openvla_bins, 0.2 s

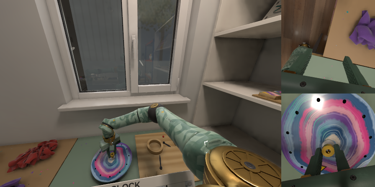R -180 380 591, 2 94 33, -78 22 -59, 27. L -587 365 153, 0 94 34, -17 -34 93, 70. Base. Camera 639, 0 -94 -35

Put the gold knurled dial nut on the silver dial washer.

127 133 131 120 130 121 41 128 128 128 128 128 128 163 128 128 128
